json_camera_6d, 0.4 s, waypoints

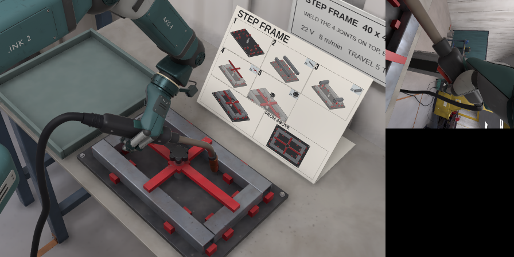R -147 28 1100, -75 51 43, 8 71 -70, 0, tips 16 38 125, 22 58 124, 5 42 101. Base. Camera 1886, 1 -68 -73
{"arm": {"position": [-0.147, 0.028, 1.100], "rotation": [0.659, 0.490, 0.571, 0.080, 0.709, -0.701], "gripper": 0.000, "thumb": [0.016, 0.038, 0.125], "index": [0.022, 0.058, 0.124], "middle": [0.005, 0.042, 0.101]}, "base": [0.000, 0.000, 0.000]}

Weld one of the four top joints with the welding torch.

{"arm": {"position": [-0.136, 0.005, 1.060], "rotation": [0.627, 0.532, 0.569, 0.049, 0.702, -0.711], "gripper": 0.000, "thumb": [0.013, 0.040, 0.124], "index": [0.022, 0.058, 0.125], "middle": [0.006, 0.031, 0.089]}, "base": [0.000, 0.000, 0.000]}
